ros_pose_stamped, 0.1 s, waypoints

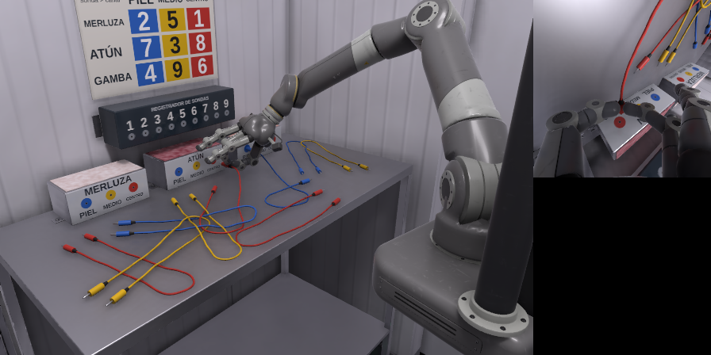R 722 132 49, 29 63 -72, -16 77 62, 4, tips 0 -15 159, 30 95 177, 0 11 161, -30 94 177. Base. Camera -266 682 475, 76 -52 -39, -58 -82 -2
pose: {position: {x: 0.7219, y: 0.1317, z: 0.0491}, orientation: {x: -0.024, y: 0.927, z: 0.336, w: 0.166}}
gripper: {position: 0.0035}
thumb: {thumb_x: 0.0000, thumb_y: -0.0154, thumb_z: 0.1592}
index: {index_x: 0.0303, index_y: 0.0947, index_z: 0.1766}
middle: {middle_x: 0.0000, middle_y: 0.0114, middle_z: 0.1609}
ring: {ring_x: -0.0303, ring_y: 0.0942, ring_z: 0.1765}
base: {forward: 0.0000, left: 0.0000, turn_left: 0.000}

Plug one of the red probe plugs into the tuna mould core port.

pose: {position: {x: 0.7333, y: 0.1339, z: 0.0499}, orientation: {x: -0.022, y: 0.927, z: 0.333, w: 0.170}}
gripper: {position: 0.0007}
thumb: {thumb_x: 0.0000, thumb_y: 0.0006, thumb_z: 0.1475}
index: {index_x: 0.0303, index_y: 0.0946, index_z: 0.1767}
middle: {middle_x: 0.0000, middle_y: -0.0142, middle_z: 0.1435}
ring: {ring_x: -0.0303, ring_y: 0.0941, ring_z: 0.1766}
